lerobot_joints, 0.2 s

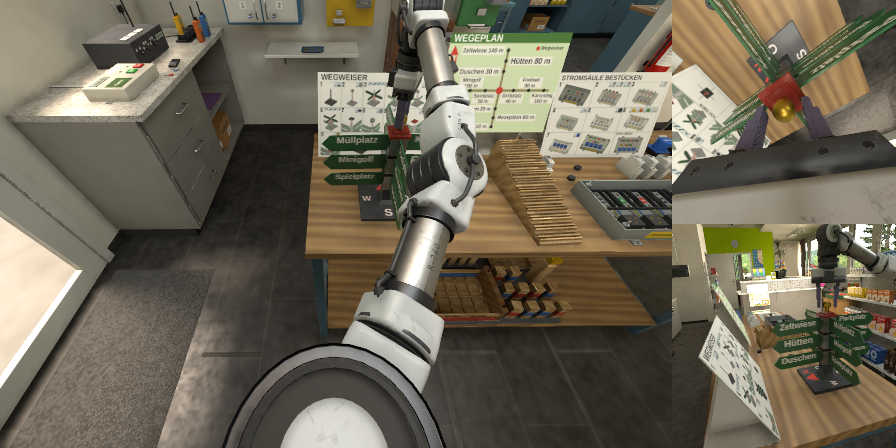R joints 33 95 -58 40 -113 114 117, 892 -180 1120, 1 -1 -100, -92 39 -1, 46. Torso joints 675. Base. Camera 248 -1 1463, 65 -1 -76, -2 -100 0
{"j1.pos": 33.0, "j2.pos": 95.3, "j3.pos": -57.8, "j4.pos": 40.4, "j5.pos": -112.8, "j6.pos": 114.1, "j7.pos": 117.0, "grip.pos": 41, "t1.pos": 675.1, "forward.pos": 0.0, "left.pos": 0.0, "turn_left.pos": 0.0}

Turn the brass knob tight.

{"j1.pos": 30.6, "j2.pos": 99.6, "j3.pos": -58.1, "j4.pos": 34.1, "j5.pos": -112.4, "j6.pos": 115.2, "j7.pos": 114.2, "grip.pos": 41, "t1.pos": 675.2, "forward.pos": -0.1, "left.pos": 0.0, "turn_left.pos": 0.0}
